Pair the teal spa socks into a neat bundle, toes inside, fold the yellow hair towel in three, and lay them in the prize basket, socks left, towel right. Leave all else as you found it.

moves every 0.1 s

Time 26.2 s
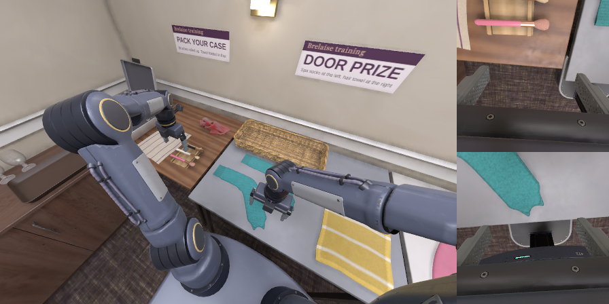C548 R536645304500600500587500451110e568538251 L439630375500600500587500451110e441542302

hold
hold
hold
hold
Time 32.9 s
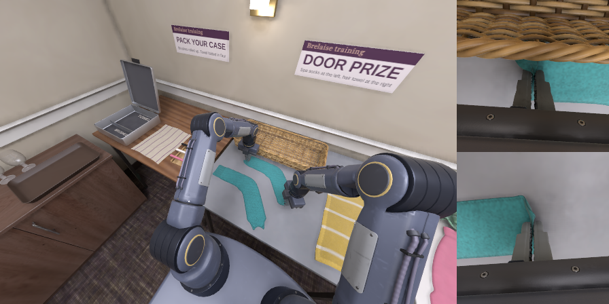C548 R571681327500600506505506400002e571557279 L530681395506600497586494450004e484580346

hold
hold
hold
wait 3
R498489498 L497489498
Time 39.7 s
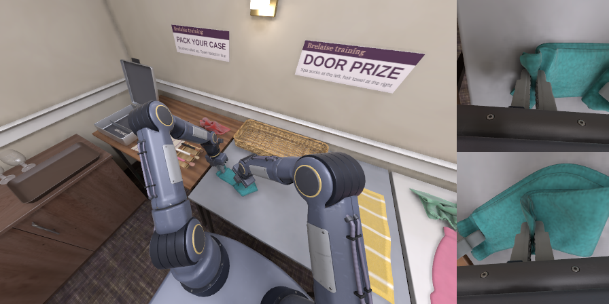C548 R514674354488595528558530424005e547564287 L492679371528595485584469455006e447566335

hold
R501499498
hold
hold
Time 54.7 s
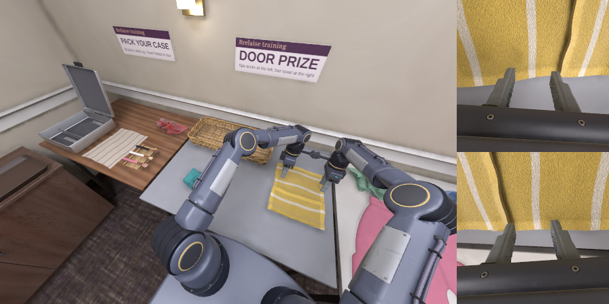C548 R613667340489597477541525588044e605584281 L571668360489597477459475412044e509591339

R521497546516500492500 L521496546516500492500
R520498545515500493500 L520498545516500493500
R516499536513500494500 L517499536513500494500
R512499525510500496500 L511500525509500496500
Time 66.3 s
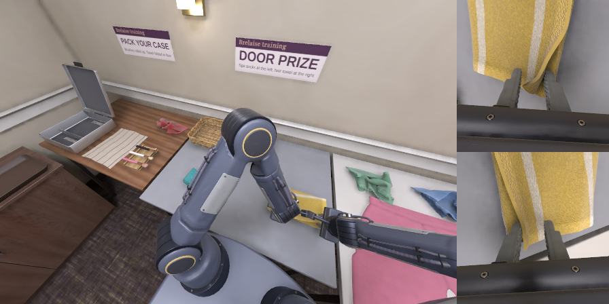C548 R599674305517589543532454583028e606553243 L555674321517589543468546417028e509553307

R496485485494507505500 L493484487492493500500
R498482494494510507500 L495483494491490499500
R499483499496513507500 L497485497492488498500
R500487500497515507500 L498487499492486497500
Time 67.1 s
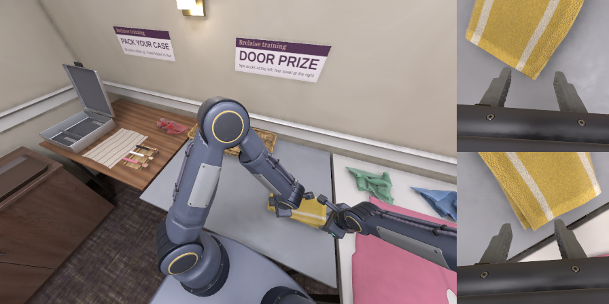C548 R598664300510596525569475568054e597545237 L553664317510596525505524403054e496549312

R500500502496518508500 L499499503492482497500
R501500503496518508500 L499500503492482497500
R501500504496518507500 L500500505492482497500
R502499504496518507500 L501500505492482497500
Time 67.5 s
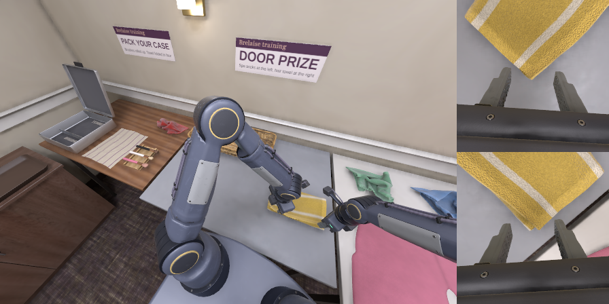C548 R599664301505598519585486551054e599547239 L553664319509598517528514405054e494550315

R503499505496518507500 L500500506493483497500
R503499506496518507500 L501500507493482497500
R504500508496518506500 L502499509493482497500
R504500509497518506500 L502499510493482498500
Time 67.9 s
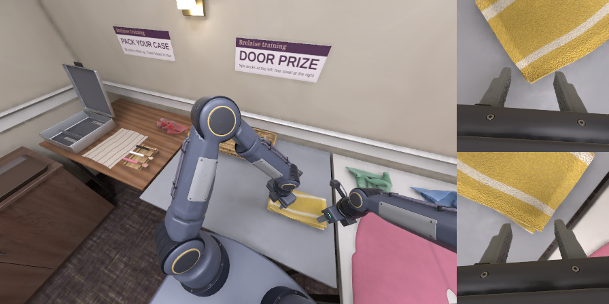C548 R600664304498599512597499525054e601549242 L554664322510599508555501417054e492551318

R504500509497519506500 L502500510493481498500
R505499510496519506500 L502500510493481498500e495507512
R505499511496518506500 L503500511493482498500
R505500512497518506500 L503500513494481498500
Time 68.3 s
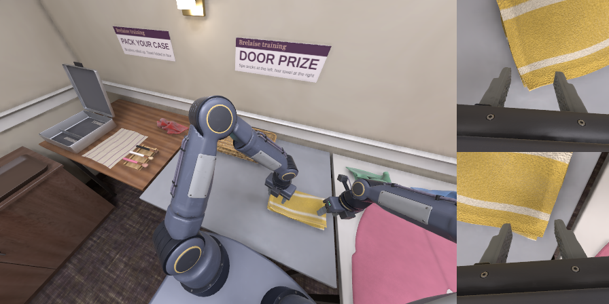C548 R603664308492599508600509497054e603552247 L555664327511599500576491435054e490554322

R505500512497519505500 L504500513494482498500
R505500513497519504500 L504500513495482498500
R505500513497517504500 L504500513495483499500
R504500510498513503500 L503499510496486499500
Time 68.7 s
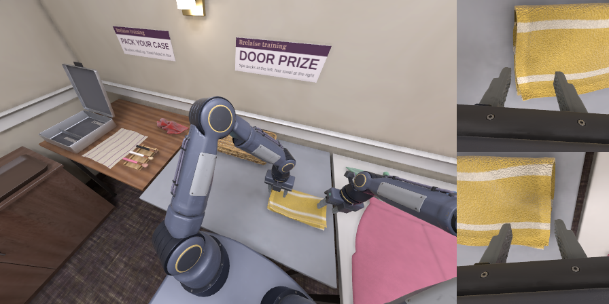C548 R605665313487599506595514473054e604555251 L557665332514599496588486455054e490556325

R502499505499507501500 L501499505
L500499501500498500500
R499499499500500500500
hold
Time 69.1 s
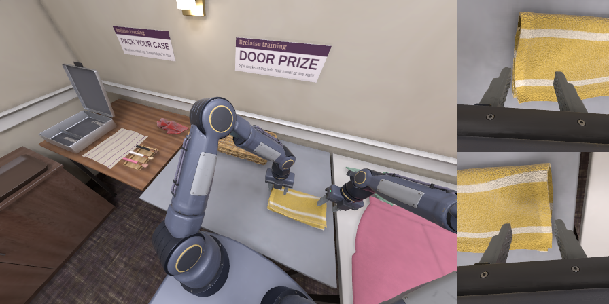C548 R606665315486599506592515464054e605556252 L558665334514599494592485465054e490556325

R499503499 L499504499
R499512498500501500500 L498513499500501500500
R500522497e509512508 L498522499
R500527497 L498527500500501500500
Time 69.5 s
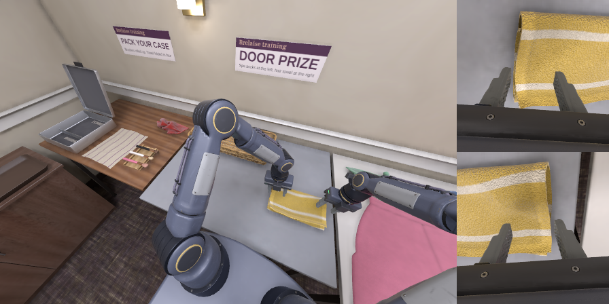C548 R606668315486599506592515463054e606558254 L557668334514599494592485464054e492558327

R499527498 L499527500
R499523499 L499523499
R499517499 L499517499
L499508499
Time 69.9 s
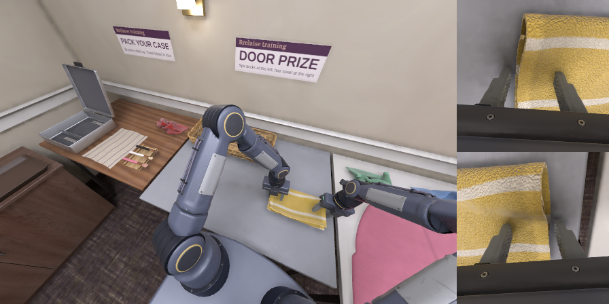C548 R606680314485599506592516463054e609563258 L557680334514599494592485463054e497563329

R498501500 L501502499
R495501502 L504502498
R492501503500500500460 L507501497500500500460
R490500503500500500460 L510501495500500499460
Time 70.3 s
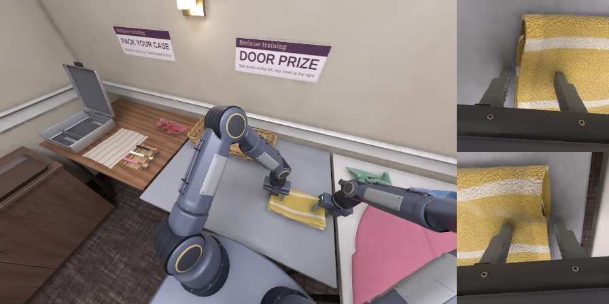C548 R605680315486599506592515463054e608563260 L559680334514599495592485463055e499564329

R490500503500500500460 L509500495500500499460
R491500502500500500460 L508500495
R494500501500500500490 L506500497
R496500500500500500490 L504500498500500500490
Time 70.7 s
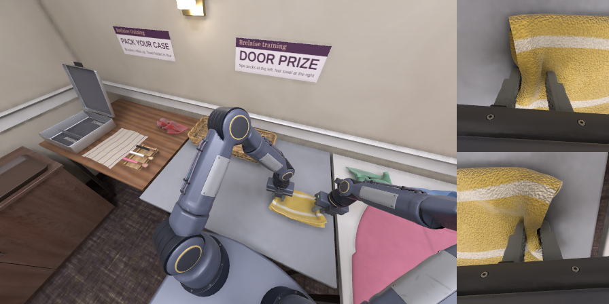C548 R602679316486599506592515463017e607563261 L562680332515599494592484463025e500564328

R496501500500500500492 L502501498500500500490
R497501500500500500492 L500501499500500500492
R498501499500500500490 L499501499500500500492
R500501499500500500494 L499501499500500501492
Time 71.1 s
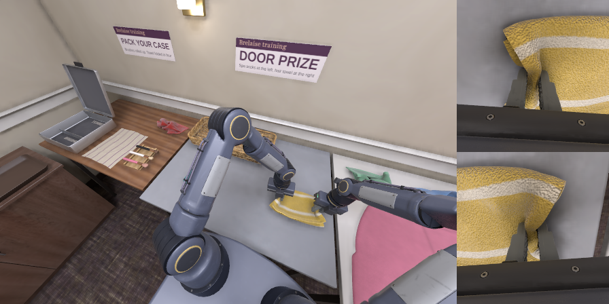C548 R601679317486599506592516463012e607563261 L563679332515599495592484463013e501564328

R499501499500500500494 L499502499500500501494
R499501499499500500494 L499502499500500501494
L499502499500500500494
hold
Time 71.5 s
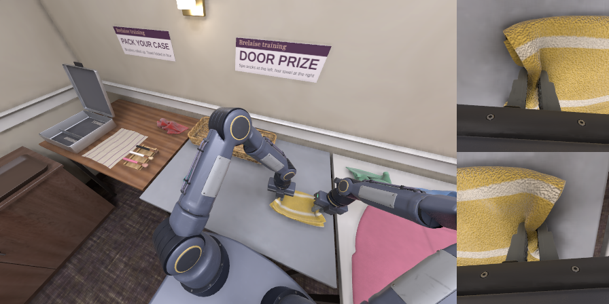C548 R601679317486599506592516463012e607563261 L563679332515599495592484463013e501564328

hold
hold
hold
R499489499 L498490499
R499474499 L498476500
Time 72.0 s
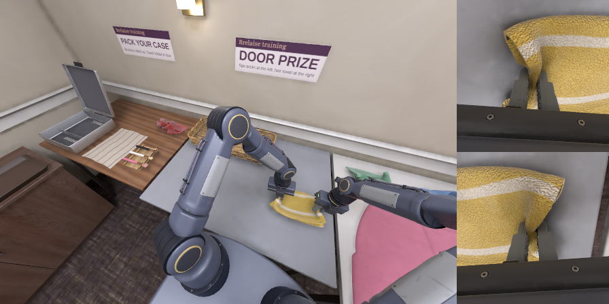C548 R601676316486599505592515463011e606562260 L562677332515599494592484463010e500563327

R499461501501500500495 L499462500500500501495
R500452503501500500495 L501451502500501500495
R502448507500500500495 L502447507500501500495e478484494
R504450511499500500495 L504450511
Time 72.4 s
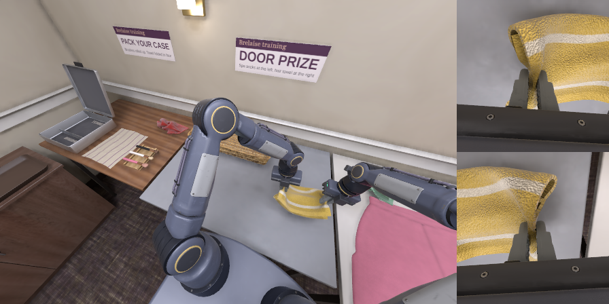C548 R602657319486599506592516463008e602554252 L563657334515599494591484463010e492556324

R504459512 L504460512
R503471510500500500500 L504471510
R502484505 L502484506
hold
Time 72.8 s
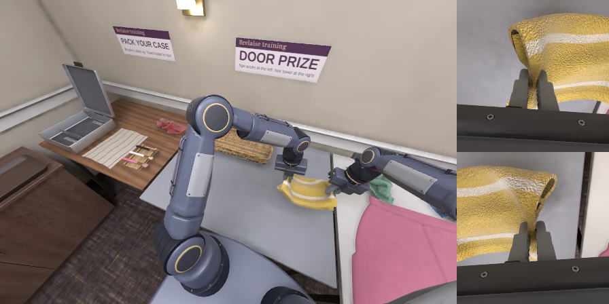C548 R603646322486599506592516463008e600551250 L565647338514599494592485463010e489553323

hold
hold
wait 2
B500504502
B500515507
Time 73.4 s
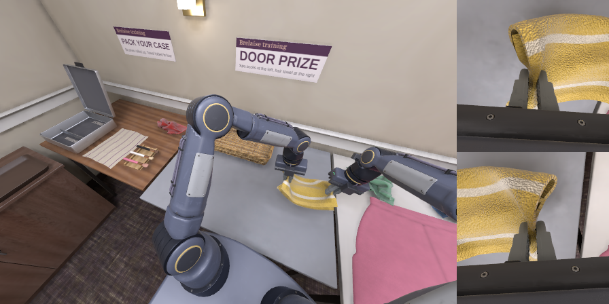C548 R603647322485599506592516463008e600551250 L565647338514599494592485463010e488553323

B500530513
B500544519
L496499501 B500554525
B500557527
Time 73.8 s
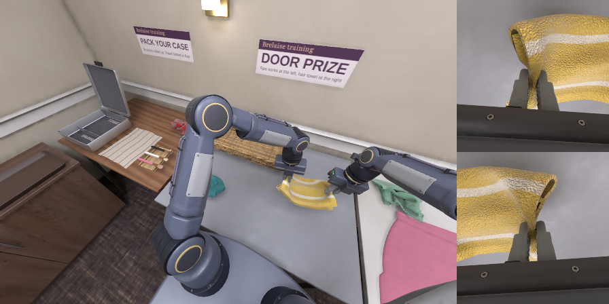C548 R602647322486599506592516463008e603551248 L564647338514599494591484463010e492553321

B500557526
B500550523
L501499498500499500500 B500540518
L501499498 B500525512
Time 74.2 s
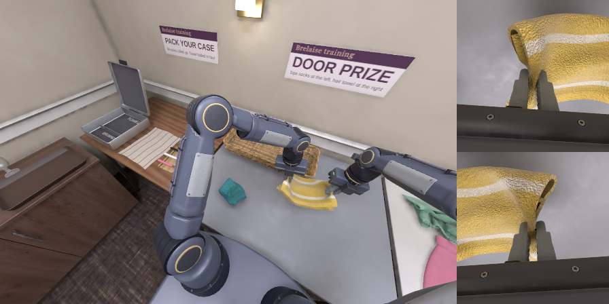C548 R603646322486599506592515463008e601551249 L565647337515599494591484463010e489553322

B500511505
hold
hold
R499499500
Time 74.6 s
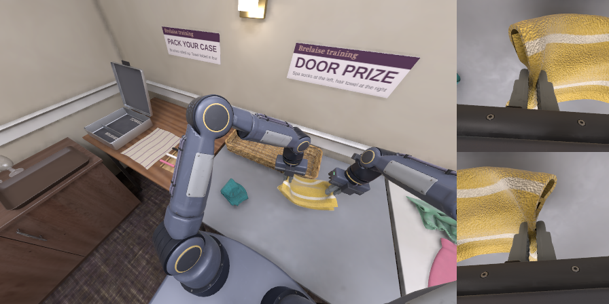C548 R603647322485599506591516463008e600551250 L565647337514599494592485463010e488553323

hold
hold
hold
R499499501 L500499501
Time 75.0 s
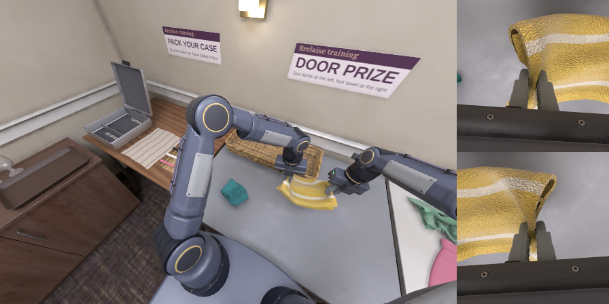C548 R603647322486599506592516463008e600551250 L565647338514599494592484463010e488553323

R500498511 L500498512
R501498523 L501498526
R501498537 L503498541
R501498545 L504498548
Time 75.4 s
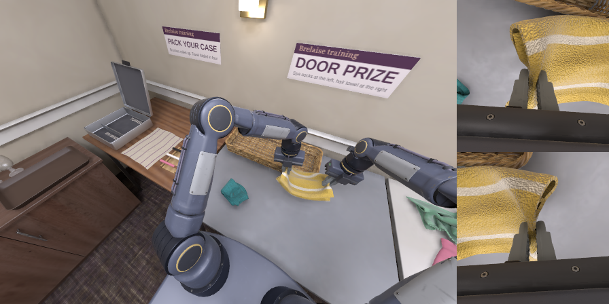C548 R604646332485599506592516463008e600555258 L566646348514599494592484463010e490557326

R502498548 L504498553
R502498549 L503499555
R502499548 L504499553
R502501548501501499500 L504500553502501500500
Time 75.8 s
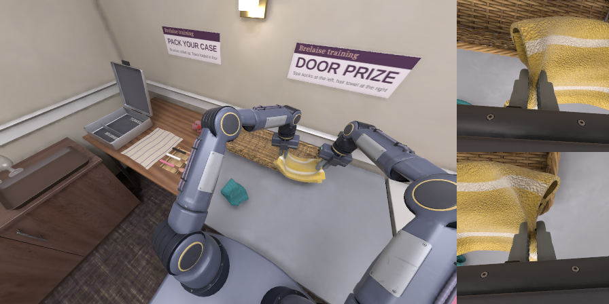C548 R605646354485599505592516463008e599567274 L568646373514599494591484463010e495567333

R503505548504505496500 L504505552505504499500
R503510548506509494500 L504510553508507499500
R502517543507510493500 L504518548509508499500
R501526538506509494500 L503526541509507499500
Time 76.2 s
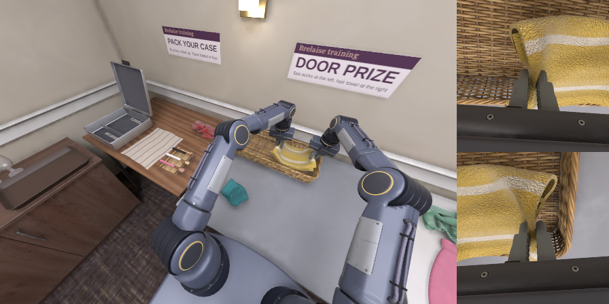C548 R606652374494599513588512453008e592581288 L570652394515599502587487453010e503582339

R502535526504506496500 L502536528506504500500
R501540514 L501540516
R502537505 L501538506501501500500
R501531501 L500531501
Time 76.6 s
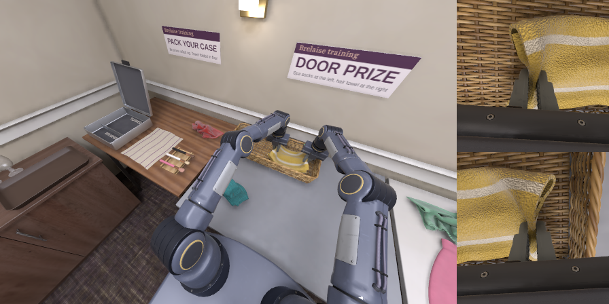C548 R606668380497599516586511451008e590594295 L570668401515599505586489450010e507595342

R500525499 L499524499
R499522498500500500528 L499521498500501500526
R499512499 L499512498
L500504498
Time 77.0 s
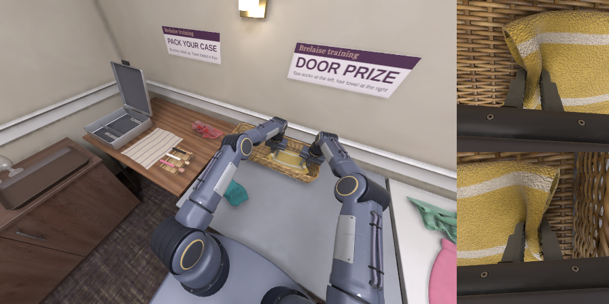C548 R606675380497599516586511451026e590598296 L570675401515599505586489449024e507600343

hold
hold
R500499498
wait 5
R499499498 L499499498
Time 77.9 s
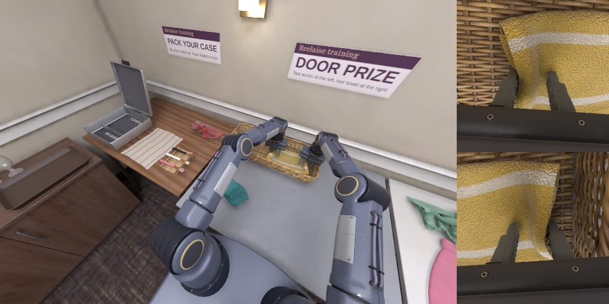C548 R606675380497599516586511451036e590598296 L570675401515599505585489449036e508600343

hold
L499498498
hold
hold
hold
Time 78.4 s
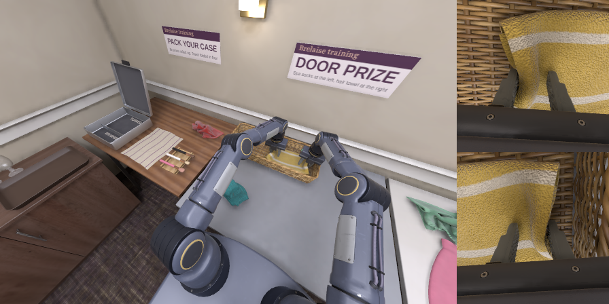C548 R606675380497599516586511451036e590598296 L570675401515599505585489449036e507599343

R504492496 L495493501
R507483493 L491484502
R505471491 L490471499
R499462489 L491461492500499500530
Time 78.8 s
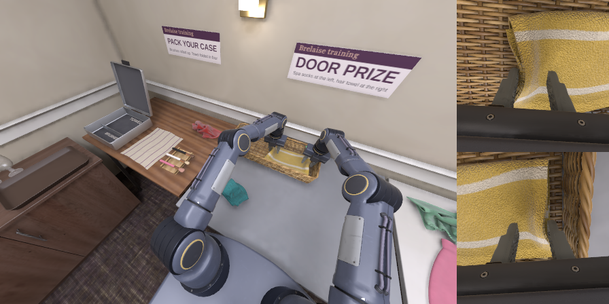C548 R608667377497599516586511451036e591593294 L567667401515599505586489449036e505594343

R492457484 L490456484e482465496
R487458478 L487457478500500500500
R485467467 L479465470
R485479456500500500500e507455464 L472476462
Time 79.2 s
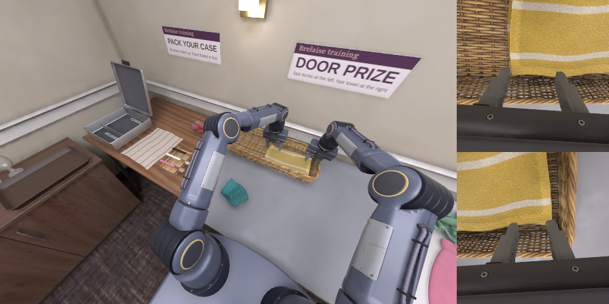C548 R603652367497599516586511451036e592574284 L561651391516599505586489450064e495576340

R488486449 L468486458
R489489448 L467492457
R492489449 L467496458500501501500
R495489449498500500500 L466499459500503502500
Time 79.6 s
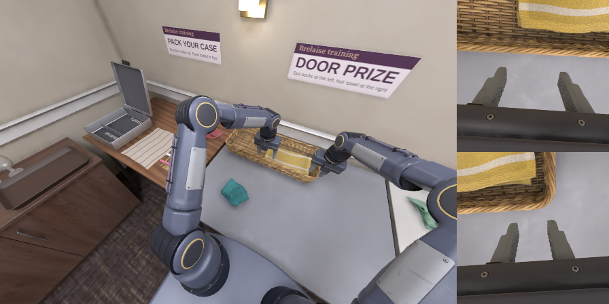C548 R599647346497599516586511450036e594557267 L547648374515599506585490449066e480559332

R498488449497500500500 L466501459501505504500
R500488448496499499500 L465502458501506505500
R502489449495499499500 L466503459502508507500
R504490449493500499500 L465504460503510508500
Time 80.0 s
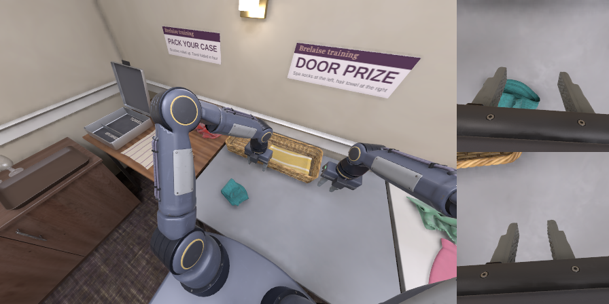C548 R600642324498599511587507451036e593547251 L533649357508599507580498440066e470549322

R507490448492500499500 L464507459503512510500
R508491452493499499500 L465509461503512510500
R508493461494499499500 L466511462503513511500
R506495472495500499500 L467512465504513511500
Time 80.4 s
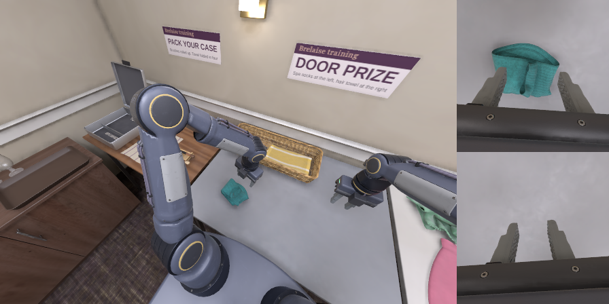C548 R603639306500600502587501451036e591542239 L518653341495599512567513427066e466544314

R503497486 L474511473503511509500
R501499495499500500500 L481509480502508507500
L489505489501505504500
hold
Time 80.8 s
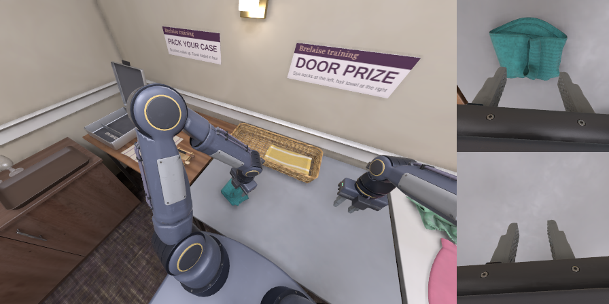C548 R604639304500600500587500451036e591542237 L511657334488598516558520421066e466542311

hold
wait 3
L500500500
R500499500
hold
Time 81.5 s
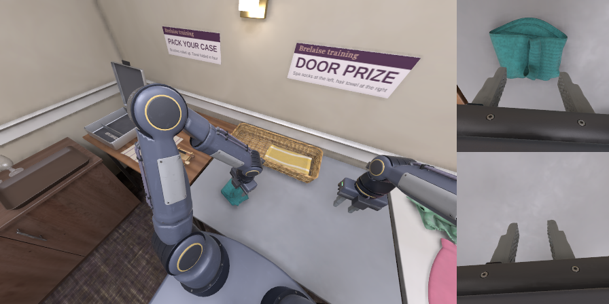C548 R604639304500600500587500451036e591542237 L511657334488598516558520421066e466542311

hold
hold
L501511495e507505509
L503523491
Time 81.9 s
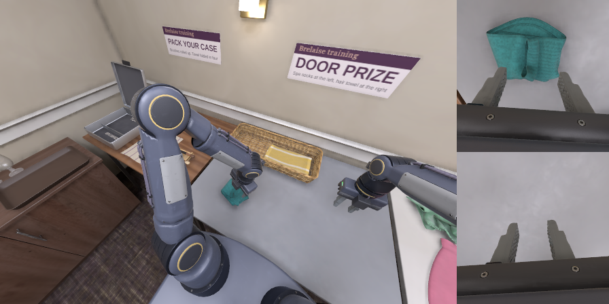C548 R604639304500600500587500451036e591542237 L512660333488598516558520421066e467543312

L503531490
L502532493
L500530496
L500525498
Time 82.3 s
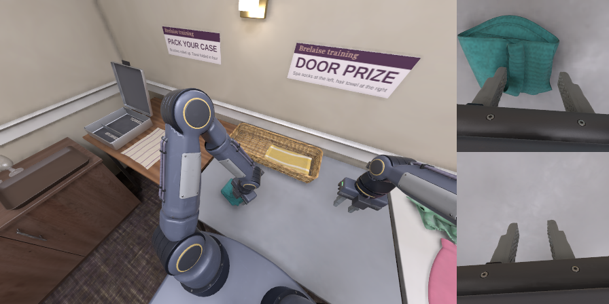C548 R604639304500600500587500451036e591542237 L513672331488598516558520421066e478548319

L499522499
L499519499
L500512500
L499504500
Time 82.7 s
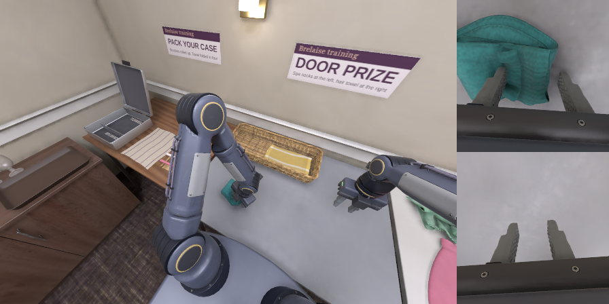C548 R604639304500600500587500451036e591542237 L513679331488598516558520421066e484552322

L497502504
R499500500 L494501508500499500460
L492501511500499500460
L492500510500500500460
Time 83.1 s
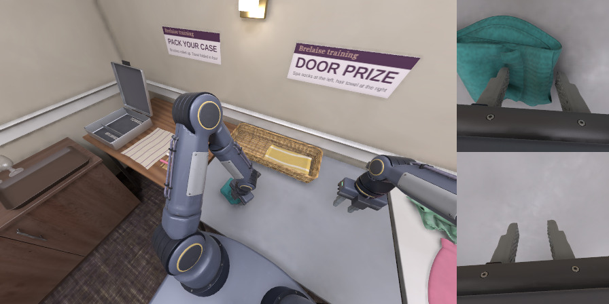C548 R604639304500600500587500451036e591542237 L511679333489598515558519421052e482552323

L493500508501500500460
L494500506501500500490
L496501504500500500490
L496501503499500500490
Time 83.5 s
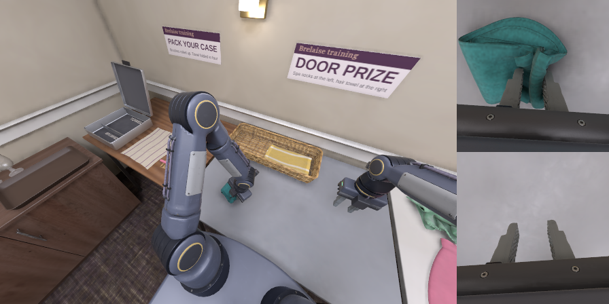C548 R604639304500600500587500451036e591542237 L509679336488598516558520421031e480551323

L497501502499500500490
L498501501500500500490
L499501499500500500490
L499502498499500500491
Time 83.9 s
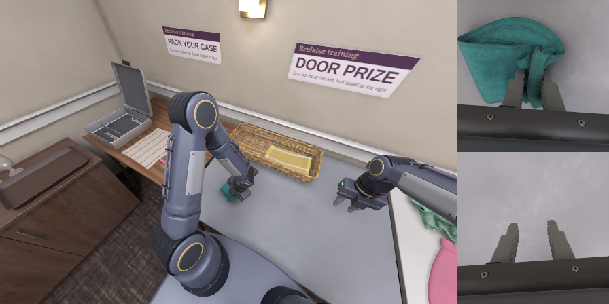C548 R604639304500600500587500451036e591542237 L509678337488598516558520421025e480551323

L499502499499500500490
L498501500500500500490
L499501499500500499490
L499502499500500499492
